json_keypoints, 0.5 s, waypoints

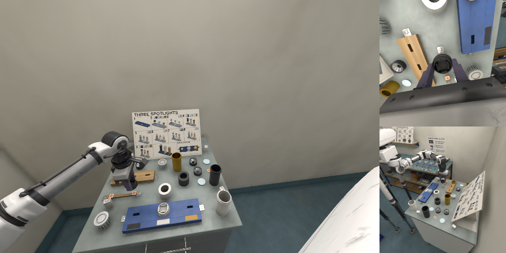R 679 10 992, 1 0 -100, -93 36 -1, 44. Base. Camera 249 -44 1486, 75 -42 -51, -49 -87 0
{"arm": {"points": [677.2, 9.5, 1112.4, 708.4, -2.0, 992.7, 648.7, 21.3, 992.1]}, "base": [0.0, 0.0, 0.000]}

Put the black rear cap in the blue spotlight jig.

{"arm": {"points": [584.3, 19.8, 1096.6, 609.4, 9.4, 976.6, 559.2, 29.5, 976.6]}}
